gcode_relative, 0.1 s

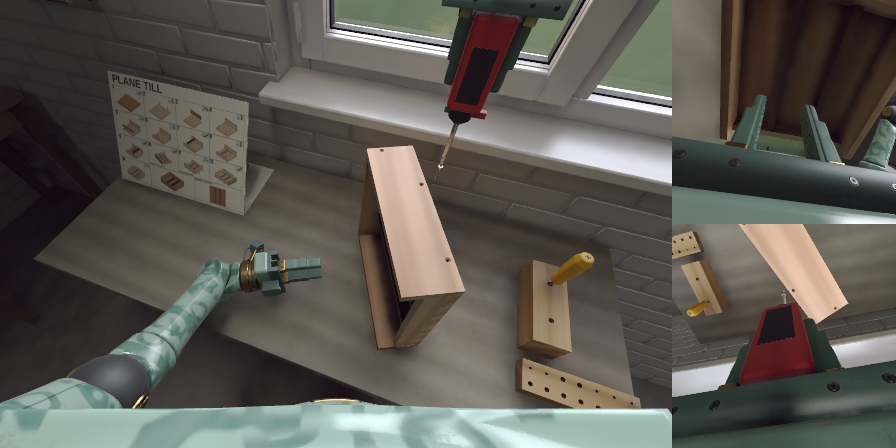R 465 -164 503, -1 -1 -100, 33 95 -1, 42. L 412 44 102, 12 -99 1, -1 1 100, 38. Base. Head 0 55. Camera 109 0 703, 57 0 -82, 0 -100 0

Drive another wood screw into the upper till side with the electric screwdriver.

T1 G91 G1 X2.8 Y3.8 Z1.0 A0.0 B0.0 C0.0 S31.9
